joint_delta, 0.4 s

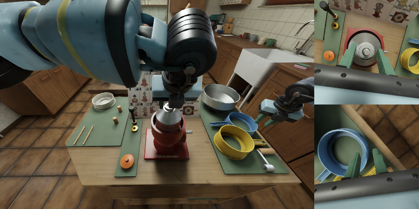R joints 130 73 -105 94 -96 78 52, 522 -503 891, 15 -10 -98, -50 -86 1, 28. L joints 144 7 -91 101 -89 90 95, 464 -43 1056, 40 2 -92, 2 -100 -1, 46. Torso joints 378. Base. Head 0 42. Camera 208 0 1287, 74 0 -67, 0 -100 0

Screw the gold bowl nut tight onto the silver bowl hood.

L526497528460540535480500 B500500500
